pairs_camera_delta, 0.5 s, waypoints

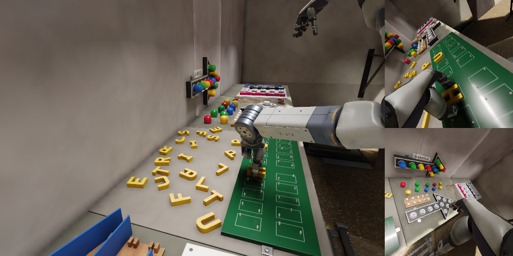R 485 -408 932, 3 94 34, -25 -33 91, 96, tips 15 -12 123, 21 106 124, 4 106 125, -13 107 122, -28 104 102. L 214 135 723, 4 94 33, -35 33 -88, 48, tips 15 -16 124, 24 -79 125, 6 -78 125, -10 -40 60, -21 -39 55. Base. Camera 413, -3 -94 -34

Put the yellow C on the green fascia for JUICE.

R: position x=+0 y=+0 z=+0 | L: position x=-69 y=-25 z=-18 rotation rx=-0.3 ry=-8.9 rz=-3.2 grip=+18 thumb thumb_x=+0 thumb_y=+9 thumb_z=+1 index index_x=+0 index_y=-8 index_z=+1 middle middle_x=+0 middle_y=-9 middle_z=+1 ring ring_x=+0 ring_y=+0 ring_z=+4 little little_x=+0 little_y=+0 little_z=+3 | base forward=+0 left=+0 turn_left=+0.0
